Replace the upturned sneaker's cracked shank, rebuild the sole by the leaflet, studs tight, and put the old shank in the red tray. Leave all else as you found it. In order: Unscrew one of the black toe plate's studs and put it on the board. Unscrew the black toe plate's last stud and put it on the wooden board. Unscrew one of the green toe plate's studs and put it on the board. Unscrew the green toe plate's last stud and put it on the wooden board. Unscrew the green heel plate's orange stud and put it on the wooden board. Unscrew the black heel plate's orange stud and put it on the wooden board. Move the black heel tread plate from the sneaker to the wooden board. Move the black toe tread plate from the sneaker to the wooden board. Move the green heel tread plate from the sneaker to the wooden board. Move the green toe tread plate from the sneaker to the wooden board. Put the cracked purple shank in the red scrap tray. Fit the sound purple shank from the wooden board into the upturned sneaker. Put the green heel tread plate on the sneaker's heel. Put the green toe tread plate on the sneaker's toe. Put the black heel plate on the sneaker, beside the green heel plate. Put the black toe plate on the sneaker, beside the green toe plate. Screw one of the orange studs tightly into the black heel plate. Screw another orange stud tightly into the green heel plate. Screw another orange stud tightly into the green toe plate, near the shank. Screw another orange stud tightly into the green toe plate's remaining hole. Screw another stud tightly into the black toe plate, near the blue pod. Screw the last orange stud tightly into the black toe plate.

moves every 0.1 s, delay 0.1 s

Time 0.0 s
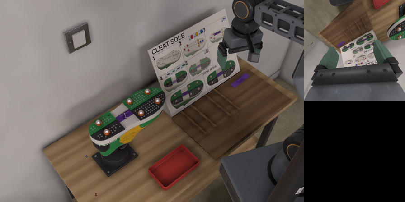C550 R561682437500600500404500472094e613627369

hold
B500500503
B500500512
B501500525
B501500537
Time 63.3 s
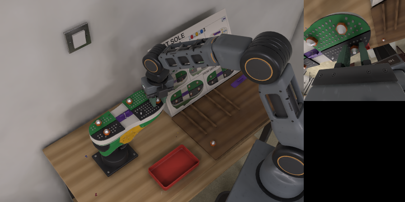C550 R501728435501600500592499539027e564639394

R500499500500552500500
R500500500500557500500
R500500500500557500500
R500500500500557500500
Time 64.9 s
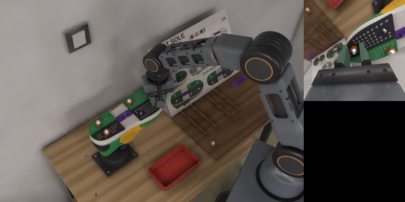C550 R501728435500600500401500485027e564638394

R500500500500556500500
R500499500500556500500
R500500500500557500500
R500500500500557500500
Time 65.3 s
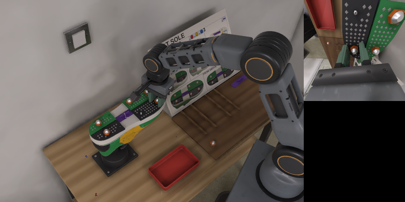C550 R501728435500600500425500566027e564638394

R500500500500557500500
R500500500500557500500
R500500500500543500473
R500500500500520500500
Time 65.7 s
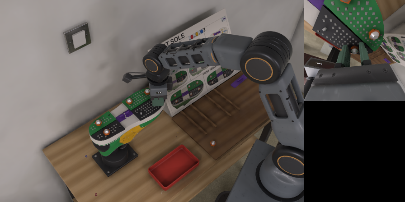C550 R501728435500600500500500600027e564638394

hold
hold
hold
hold
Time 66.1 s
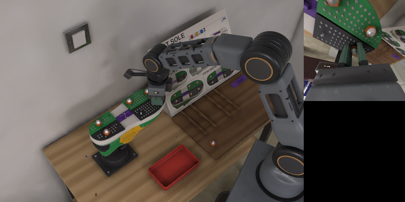C550 R501728435500600500510500599018e564638394

R500500500500487500500
R500500500500464500500
R500499500500448500500
R500499500500444500500
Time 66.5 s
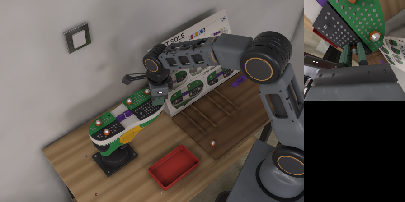C550 R501728435500600500474500597018e564639394

R500499500500443500500
R500499500500444500500
R500499500500444501500
R500499500500443501500
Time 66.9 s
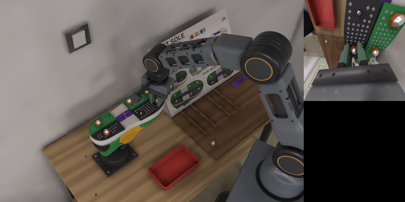C550 R501728435500600500409500542018e564639394

R500499500501443500500
R500499500501443500500
R500498500500444500500
R500498500500444500500
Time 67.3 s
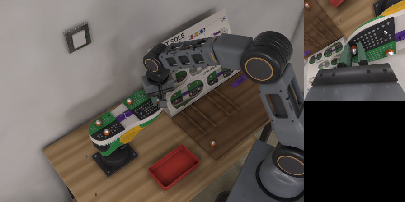C550 R501728435500600500410500457018e564638394

R500498500500443500500
R500498500500443500500
R500498500500444500500
R500498500500443500500
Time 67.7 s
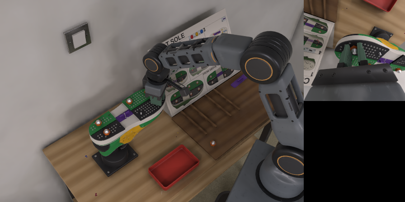C550 R501728435500600499474500403018e564639394

R500498500500443501500
R500498499500443501500
R500497499500443500500
R500497499500443500500
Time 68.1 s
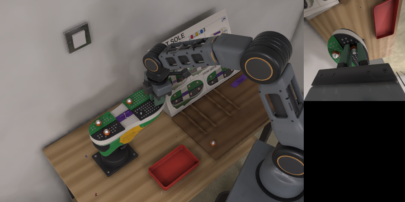C550 R501728435500600500558499418018e564638394

R500497499500444501500
R500497499500444500500
R500497500501444500500
R500497500500443501500
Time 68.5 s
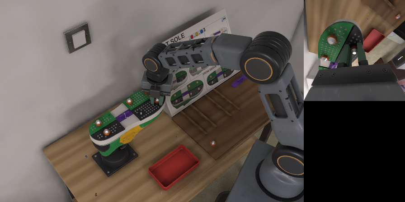C550 R501728435501600500600499492018e564639394

R500500500500456500500
R500501500500480500500
hold
hold
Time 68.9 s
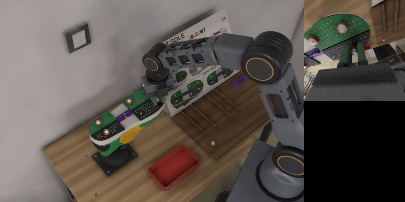C550 R501727435500600500591500541018e564638393

hold
R502488500500505500500
R508477499500511500500
R527479499500517500500
R547490498500522500500
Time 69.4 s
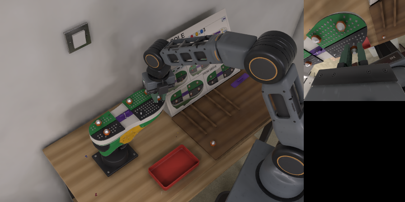C550 R503722435500600500594500533018e567636392

R557506498500527500500
R559522498499530499500
R554535498499528499500
R549543498500524499500
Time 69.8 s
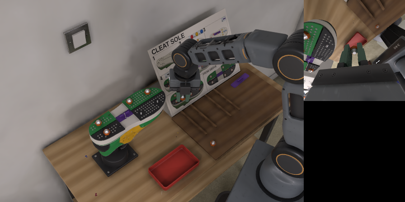C550 R526724434500600500600500494018e581630386

R545549498500522499500
R542552499500521500500
R540553499501521500500
R539552499501522499500
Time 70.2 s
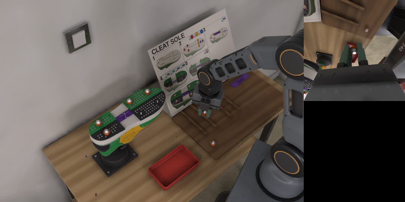C550 R546745433500600499592500460018e582631390

R538552499500523499500
R534550499500522500500
R522543499501518500500
R509534500501513500500
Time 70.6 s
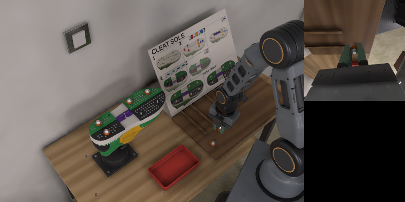C550 R563768432500600499573500431018e578638406

R502522500500507500500
R501512500500503500500
hold
R500501500
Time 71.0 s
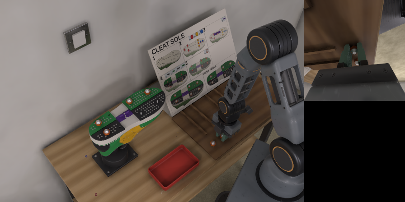C550 R565779431500600500563500423018e574645416

hold
hold
R500500500
hold
hold
hold
R500500500500500500512
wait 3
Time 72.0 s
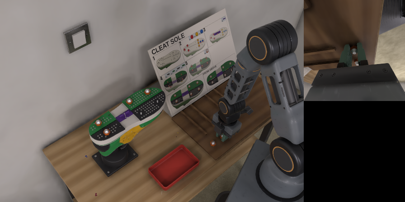C550 R565779431500600500563500422018e574645415

hold
hold
hold
hold
R499488500500511500500
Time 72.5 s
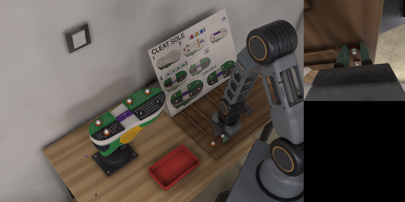C550 R565779431500600500563500422030e574645415

R497474501500523500500
R490462502500535500500
R482455503499545500500
R475450504499550500500
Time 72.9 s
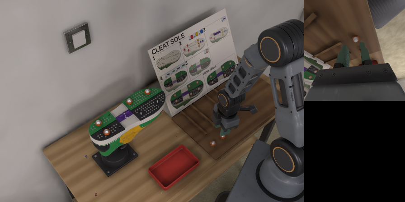C550 R562766432500600500526500403030e578638406

R471447505499553500500
R468446506499554500500
R466447506500553500500
R463451506500553500500
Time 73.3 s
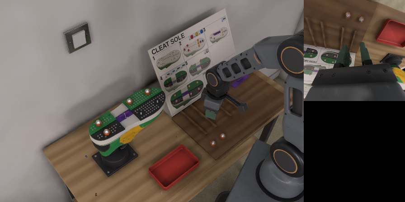C550 R549742435500600500448500414030e584631390

R460456507499554501500
R457464508499554501500
R455472508499554501500
R452480509500554500500
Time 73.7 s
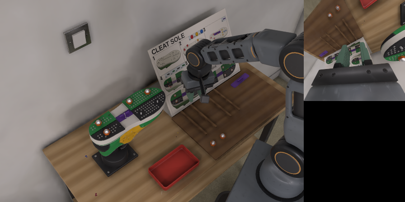C550 R531724438500600500402500480030e584630386

R450487509500554500500
R446494510500554501500
R444500511500553501503
R447507510500553501500
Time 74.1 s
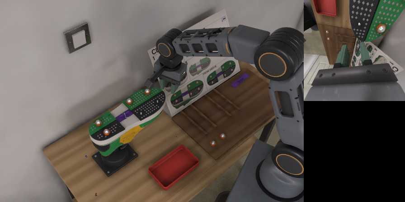C550 R508719443500600500419500559030e572635393

R454513508500551501500
R472520505500542501500
R490524503500530501470
R499516501500515501500
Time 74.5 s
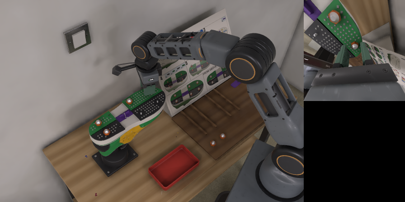C550 R492726446501600500476500597033e558645400

hold
hold
R500499500500500500500
hold
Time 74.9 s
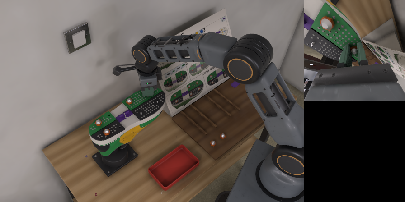C550 R492729446500600500484500599018e557646401

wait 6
R500499499500477500500
R500499499500454500500
R500499500500446500500
R500498500500446500500
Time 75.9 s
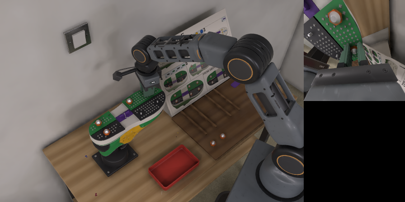C550 R492729446500600500452500588018e557646401

R500498500500447500500
R500499500500446500500
R500499500500446500500
R500498499500447500500
